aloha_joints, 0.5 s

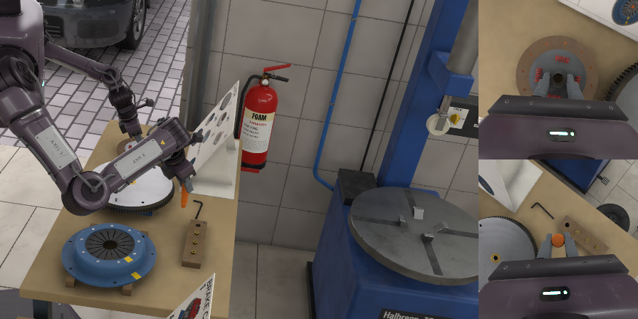R joints 37 29 -41 97 -76 -50 -87, 542 -83 165, 39 19 -90, 44 -90 0, 23. L joints -6 57 -17 104 -44 -40 -94, 452 342 54, 41 2 -91, 6 -100 1, 33. Torso joints 838. Base. Camera 237 -1463 1119, 27 82 -51, 96 -22 15
[-0.109, 0.988, -0.301, 1.821, -0.760, -0.704, -1.646, 0.30, 0.646, 0.498, -0.718, 1.686, -1.320, -0.877, -1.514, 0.21, 0.838, 0.000, 0.000, 0.000]

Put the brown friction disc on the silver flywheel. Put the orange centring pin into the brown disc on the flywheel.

[-0.031, 0.977, -0.273, 2.059, -1.070, -0.821, -1.389, 0.20, 0.705, 0.605, -0.885, 1.909, -1.389, -0.839, -1.217, 0.11, 0.839, 0.000, 0.000, 0.000]
